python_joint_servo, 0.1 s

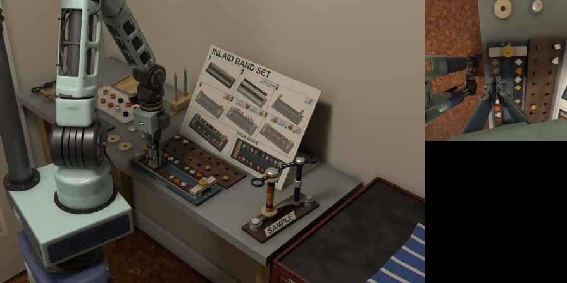R joints -54 21 -24 137 20 25 78, 304 172 52, 0 0 -100, 91 42 0, 3. Torso joints 396. Base. Camera -340 -1125 1093, 45 69 -56, 84 -54 0
arm.servo_j([-0.938, 0.366, -0.411, 2.390, 0.347, 0.436, 1.368])
arm.gripper.move(0.003)
torso.move(0.396)
base.move(0.000, 0.000, 0.000)

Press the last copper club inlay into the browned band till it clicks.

arm.servo_j([-0.929, 0.376, -0.402, 2.390, 0.357, 0.426, 1.359])
arm.gripper.move(0.007)
